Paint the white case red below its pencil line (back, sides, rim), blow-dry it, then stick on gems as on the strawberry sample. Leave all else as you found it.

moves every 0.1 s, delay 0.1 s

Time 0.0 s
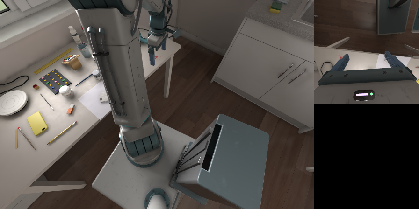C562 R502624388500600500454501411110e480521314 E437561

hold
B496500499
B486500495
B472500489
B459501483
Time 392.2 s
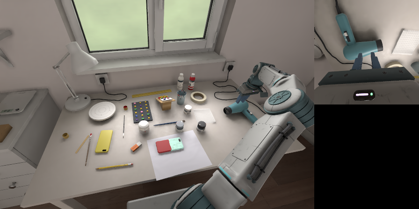C543 R624641412497599515402500480025e594569323 E489542

R452499516500513500500
R452499516500513500507
R452499516500513500500
R452499515500514500507e478492511
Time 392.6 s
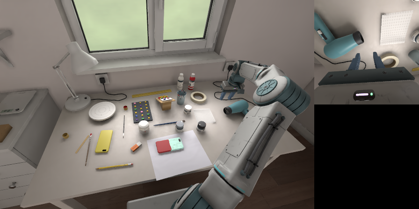C543 R604641419500599516400500500039e584562327 E489542

R452499515500514500500e477494512
R453499516501513500508
R452499516501513500500
R452499516500513500507
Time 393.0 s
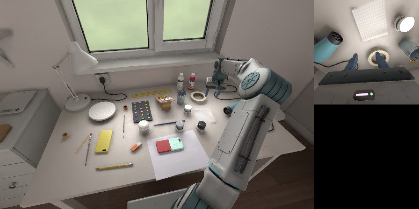C543 R584640426504599516402500519054e574558332 E489542

R453499515500514500500
R452499516500514500507
R452499516500513500500
R452499516500513500508
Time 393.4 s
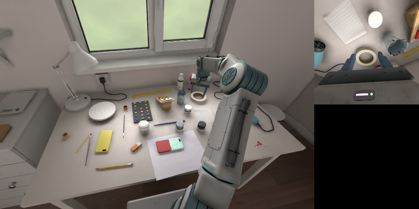C543 R564640432507599515408500539068e561558339 E489542

R453500515500514500500
R452500515501513500507e472510516
R452500515501513500500
R452499515500513500507
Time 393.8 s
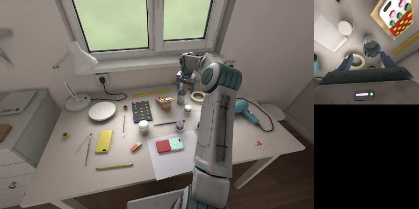C543 R544640439510599514417500556083e548561346 E489542

R452499516500514500500
R453499516500514500507
R453499515501513500500
R455500514501512500503
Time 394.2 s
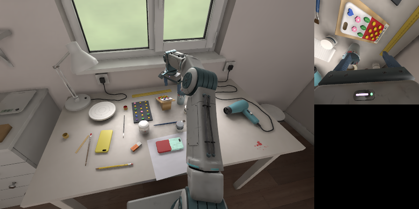C543 R524639445512599512430500571097e534569353 E489542

R465500511500510500500
R477500508500507500500
R489500504
hold
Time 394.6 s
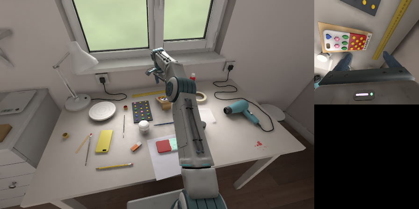C543 R509639450514599510441500581100e521581358 E489542

hold
hold
hold
hold
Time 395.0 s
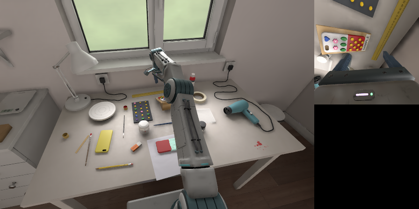C543 R508639450514598510441500581100e520582359 E489542

hold
R493500496500501500500
R485500491500502500503
R475501484500503500500
